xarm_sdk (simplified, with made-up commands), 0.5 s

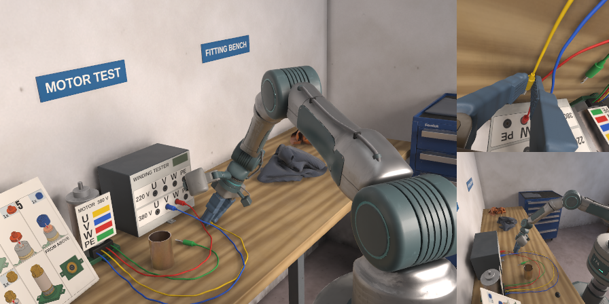R 711 -322 837, 47 29 -84, 2 94 33, 10. Camera -140 625 1498, 59 -74 -33, -80 -60 -6
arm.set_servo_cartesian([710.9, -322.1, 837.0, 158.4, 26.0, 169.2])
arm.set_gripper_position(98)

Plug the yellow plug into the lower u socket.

arm.set_servo_cartesian([715.3, -317.1, 893.6, 166.4, 26.5, 173.8])
arm.set_gripper_position(0)
